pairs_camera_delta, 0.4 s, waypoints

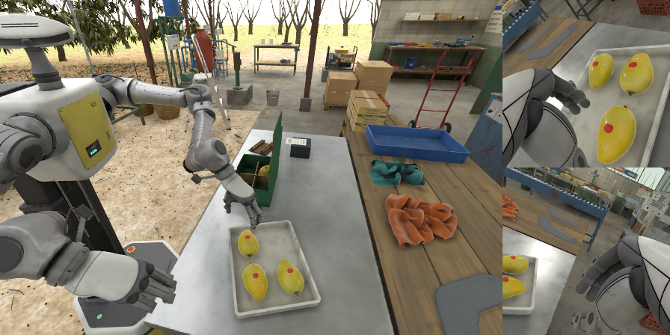R -175 236 441, 32 69 65, 92 -6 -39, 20, tips 16 32 134, 25 69 135, 7 68 135, -11 43 71. L -34 163 755, 0 83 55, -87 -28 42, 89, tips 10 2 134, 26 -103 135, 7 -104 135, -11 -44 71. Base. Camera 679, -1 -84 -55

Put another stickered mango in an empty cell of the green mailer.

R: position x=+0 y=-1 z=+1 grip=-1 thumb thumb_x=+0 thumb_y=+0 thumb_z=+0 index index_x=+0 index_y=+1 index_z=+0 middle middle_x=+0 middle_y=+0 middle_z=+0 ring ring_x=+0 ring_y=+0 ring_z=+0 | L: position x=+17 y=+16 z=-13 rotation rx=-0.4 ry=-2.1 rz=-1.6 grip=-1 thumb thumb_x=+0 thumb_y=+0 thumb_z=+0 index index_x=+0 index_y=+0 index_z=+0 middle middle_x=+0 middle_y=+0 middle_z=+0 ring ring_x=+0 ring_y=+0 ring_z=+0 | base forward=+0 left=+0 turn_left=+0.0
